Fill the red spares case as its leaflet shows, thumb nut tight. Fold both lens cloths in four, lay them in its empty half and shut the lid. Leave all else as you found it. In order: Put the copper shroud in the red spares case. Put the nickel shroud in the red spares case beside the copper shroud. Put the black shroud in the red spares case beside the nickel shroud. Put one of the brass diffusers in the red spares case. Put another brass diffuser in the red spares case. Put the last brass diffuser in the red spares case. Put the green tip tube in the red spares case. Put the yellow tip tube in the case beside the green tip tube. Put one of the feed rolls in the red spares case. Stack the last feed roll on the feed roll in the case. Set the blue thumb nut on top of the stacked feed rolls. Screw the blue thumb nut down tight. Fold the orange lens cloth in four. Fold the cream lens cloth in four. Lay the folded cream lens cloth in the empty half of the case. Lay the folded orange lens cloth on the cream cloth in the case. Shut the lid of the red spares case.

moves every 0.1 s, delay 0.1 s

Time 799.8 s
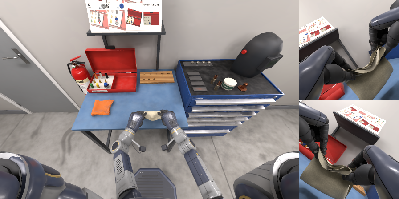C552 R513651333461557573473418550000t515539626i517553626m506545567r490542560l479540554e560629211 L491650332536557574476582449000t515461626i517446626m506455563r490457556l478458551e492615218 E500552

R485491512498500499500 L485491513498501501500
R481490515498500499500 L481491515498500501500
R481490515498500499500 L482491515498500501500
R482490514498500499500 L483490515498500501500
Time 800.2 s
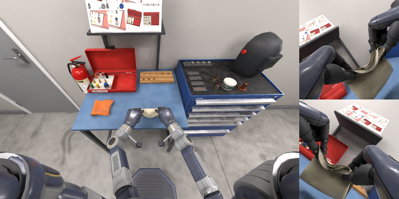C552 R508648338462559571472419552000t515539626i517553626m506545567r490542560l479540554e560630216 L486648336535559573474581447000t515461626i517446626m506455563r490457556l478458551e488619220 E500552

R483490514498500498500 L483490514498500501500
R483490514498500498500 L483490513498500501500
R483490513498500499500 L483491513498500501500e485511512
R487492510 L486493511
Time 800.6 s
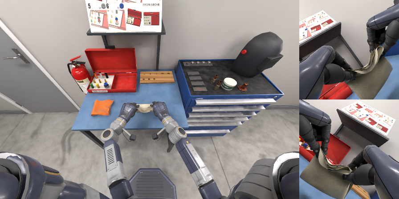C552 R501644344463562569470422555000t515539626i517553626m506545567r490542560l479540554e560633225 L478644343535562570473579444000t515461626i517446626m506455563r490457556l478458551e481624224 E500552

R490494507499500500500 L490494508499500501500
R492495506 L492495506
R491494505e487502507 L493495505e490505505
R490493507499500499500 L491494507499499500500
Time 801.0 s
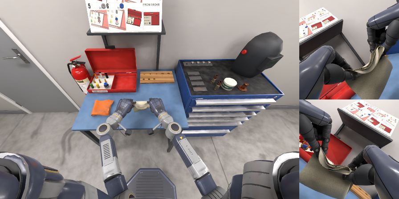C552 R496643348464563568470423556000t515539626i517553626m506545567r490542560l479540554e559634230 L473643347534564569472577443000t515461626i517446626m506455563r490457556l478458551e475628228 E500552

R487491512498500499500 L487492511498499501500
R483485516 L484489514498500501500
R481488518497501498500 L482491515498500501500
R484492513497501498500 L485493512499500501500
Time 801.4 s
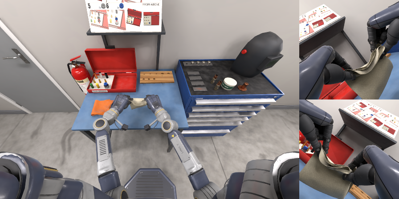C552 R491639353464565567469424557000t515539626i517553626m506545567r490542560l479540554e551634235 L468638352533566567471575441000t515461626i517446626m506455563r490457556l478458551e465632231 E500552

R492496505 L492496505
hold
hold
hold
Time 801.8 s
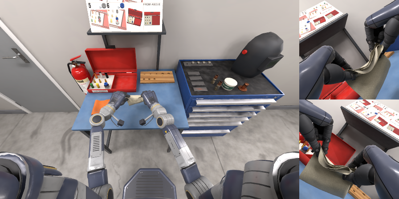C552 R487637356466567565468426559000t515539626i517553626m506545567r490542560l479540554e546634238 L465637355533567566471574440000t515461626i517446626m506455563r490457556l478458551e454634233 E500552

hold
hold
hold
B502501500
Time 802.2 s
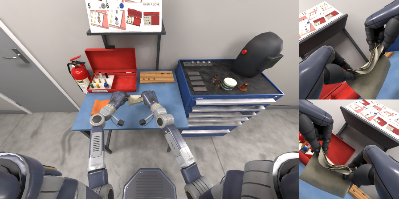C552 R487637356465567566468426559000t515539626i517553626m506545567r490542560l479540554e546634238 L464637355533567567471574440000t515461626i517446626m506455563r490457556l478458551e453634233 E500552

B509505500
B520510501
B530514501
B539518502
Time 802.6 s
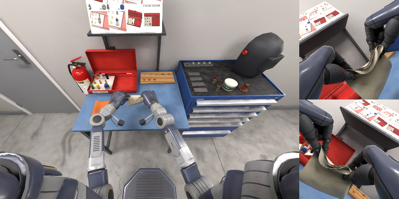C552 R487636357465567566469425559000t515539626i517553626m506545567r490542560l479540554e545634241 L464636356532567567470575440000t515461626i517446626m506455563r490457556l478458551e452634235 E500552

B546522502
B551525502
B554527502
B556527502
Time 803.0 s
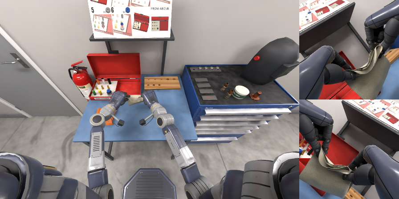C552 R487637357465567566468426559000t515539626i517553626m506545567r490542560l479540554e545634239 L464637355533567567471574440000t515461626i517446626m506455563r490457556l478458551e453634233 E500552

B555526502
B552525502
B548523502
L501498496500500500500 B542520501
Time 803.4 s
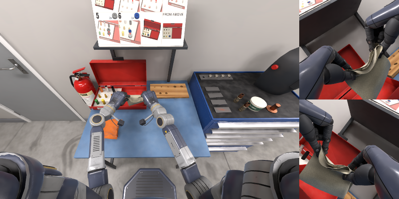C552 R487637356465567565468426559000t515539626i517553626m506545567r490542560l479540554e546634238 L464637355533567567471574440000t515461626i517446626m506455563r490457556l478458551e454634232 E500552

B533516501
B524512501
B514507501
hold
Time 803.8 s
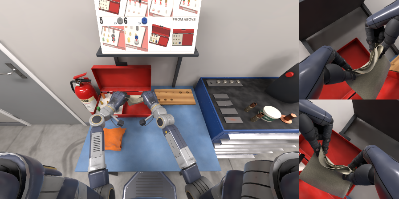C552 R487637355466567565468426559000t515539626i517553626m506545567r490542560l479540554e547634237 L465637354533567566471574440000t515461626i517446626m506455563r490457556l478458551e455634231 E500552

hold
B500500500
hold
hold
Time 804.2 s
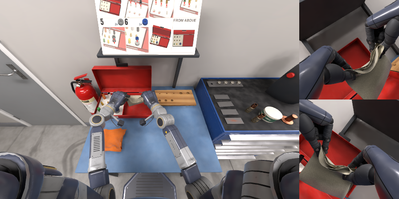C552 R487637356465567566468426559000t515539626i517553626m506545567r490542560l479540554e546634239 L464636355533567567471574440000t515461626i517446626m506455563r490457556l478458551e454634233 E500552

hold
hold
hold
hold
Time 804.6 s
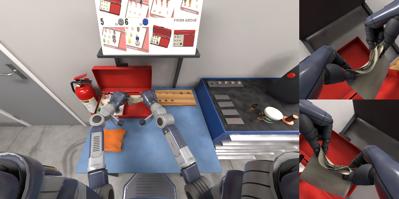C552 R487637356465567566468426559000t515539626i517553626m506545567r490542560l479540554e546634238 L464637355533567566471574440000t515461626i517446626m506455563r490457556l478458551e454634232 E500552

hold
hold
hold
hold
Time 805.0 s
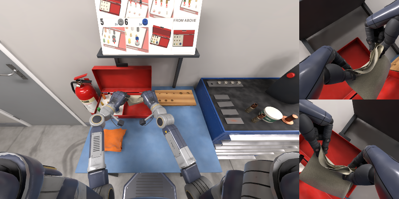C552 R487637356465567566468426559000t515539626i517553626m506545567r490542560l479540554e546634238 L464637355533567567471574440000t515461626i517446626m506455563r490457556l478458551e454634233 E500552

hold
hold
hold
R500502508 L501502508e456501503
